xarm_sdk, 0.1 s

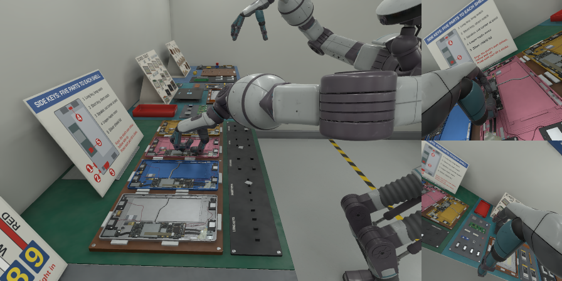R 647 -418 361, 0 0 -100, 100 0 0, 119, tips 21 -14 152, 30 130 154, 6 130 155. L 865 104 6, 17 -4 -98, -98 -15 -16, 6, tips 24 -40 131, 26 -78 136, 9 -54 92. Base. Camera 693 969 444, 9 -91 -41, -100 -10 -1
right.set_servo_cartesian([647.0, -418.4, 360.7, 180.0, 0.0, 90.0])
right.set_gripper_position(850)
right.move_thumb(21.3, -13.6, 151.9)
right.move_index(29.9, 129.6, 153.6)
right.move_middle(5.7, 130.3, 154.5)
left.set_servo_cartesian([865.3, 104.4, 6.3, -170.5, -3.4, -82.0])
left.set_gripper_position(40)
left.move_thumb(23.9, -40.1, 131.4)
left.move_index(26.3, -77.8, 135.6)
left.move_middle(8.8, -54.3, 92.3)
base.move(0.0, 0.0, 0.0)

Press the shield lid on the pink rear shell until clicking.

right.set_servo_cartesian([648.5, -418.4, 359.8, 180.1, 0.0, 90.0])
left.set_servo_cartesian([866.2, 105.5, -3.1, -170.5, -3.3, -82.0])
left.set_gripper_position(52)
left.move_thumb(23.8, -38.8, 132.9)
left.move_index(26.0, -78.0, 135.6)
left.move_middle(8.8, -54.1, 91.7)
